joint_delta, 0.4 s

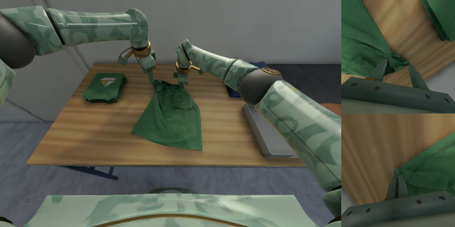R joints 87 4 -84 46 -137 91 107, 661 -59 32, 21 1 -98, -98 1 -21, 4. L joints 111 18 -108 72 123 -86 18, 619 104 129, 18 -2 -98, 86 50 14, 60. Torso joints 288. Base. Head 0 55. Camera 159 0 472, 57 0 -82, 0 -100 0

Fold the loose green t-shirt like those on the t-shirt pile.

R500501500502500500501496 L462463503434492506384493 B500500500
